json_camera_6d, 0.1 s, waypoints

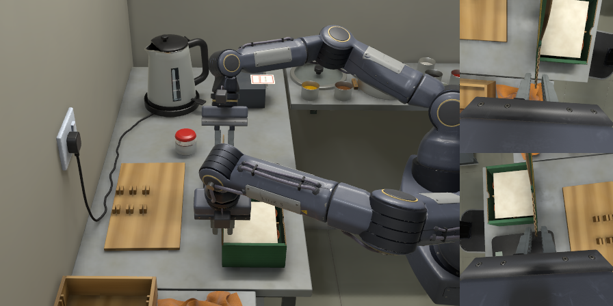R -14 6 1509, -1 100 8, -100 -1 0, 17. L -15 158 1295, -1 59 81, 100 1 0, 20. Base. Camera 1046, 1 -81 -58
{"right": {"position": [-0.014, 0.006, 1.509], "rotation": [0.000, 0.077, -0.997, -1.000, -0.014, -0.001], "gripper": 0.017}, "left": {"position": [-0.015, 0.158, 1.295], "rotation": [0.011, -0.808, 0.590, 1.000, 0.014, -0.001], "gripper": 0.020}, "base": [0.000, 0.000, 0.000]}

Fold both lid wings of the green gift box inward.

{"right": {"position": [-0.014, 0.006, 1.509], "rotation": [0.011, 0.086, -0.996, -1.000, -0.014, -0.013], "gripper": 0.002}, "left": {"position": [-0.015, 0.158, 1.295], "rotation": [0.019, -0.805, 0.593, 1.000, 0.013, -0.016], "gripper": 0.000}, "base": [0.000, 0.000, -0.001]}
